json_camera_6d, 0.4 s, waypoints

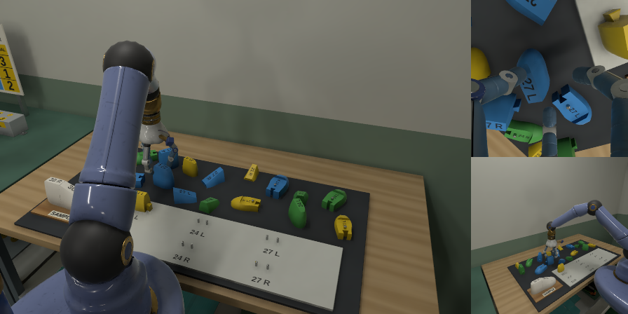R -247 23 1167, 1 86 51, -97 13 -21, 59, tips 0 -38 147, 33 19 146, -33 19 147. Base. Camera 731, 0 -85 -52
{"arm": {"position": [-0.247, 0.023, 1.167], "rotation": [0.253, 0.495, -0.831, -0.968, 0.134, -0.214], "gripper": 0.059, "thumb": [0.000, -0.038, 0.147], "index": [0.033, 0.019, 0.146], "middle": [-0.033, 0.019, 0.147]}, "base": [0.000, 0.000, 0.000]}

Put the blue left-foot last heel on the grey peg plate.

{"arm": {"position": [-0.238, 0.014, 1.196], "rotation": [0.411, 0.473, -0.779, -0.912, 0.216, -0.349], "gripper": 0.060, "thumb": [0.000, -0.038, 0.146], "index": [0.033, 0.019, 0.146], "middle": [-0.033, 0.019, 0.147]}, "base": [0.000, 0.000, 0.000]}
